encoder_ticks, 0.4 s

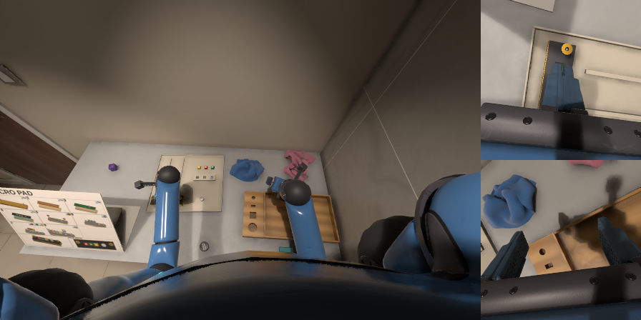R joints -6 -23 140 -8 -88 -145, 384 -214 162, 49 -8 -87, -47 -86 -18, 94. L joints -2 -1 104 -29 -99 -101, 446 307 71, 7 48 -88, 99 -14 1, 2. Torso joints 708. Base. Camera 99 -9 840, 53 -7 -84, -14 -99 0
1978,1792,3638,1958,1046,403,94,2021,2040,3232,1717,924,899,2,708,0,0,2048

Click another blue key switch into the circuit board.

1978,1792,3638,1958,1046,403,94,2025,2035,3221,1718,940,903,0,708,0,0,2048
